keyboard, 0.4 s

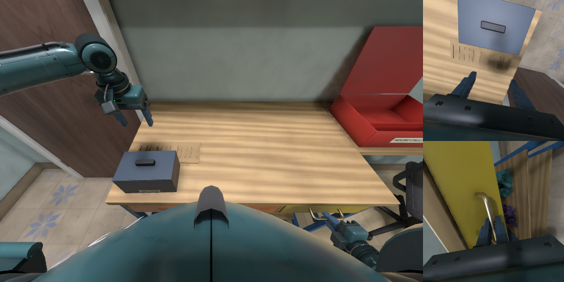R 429 608 155, -1 55 84, 0 84 -55, 10. L -239 321 363, 0 99 10, -100 0 0, 73. Base. Head 0 49. Camera 1296, 0 75 66, 100 0 0

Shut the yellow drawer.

R> w1 z23
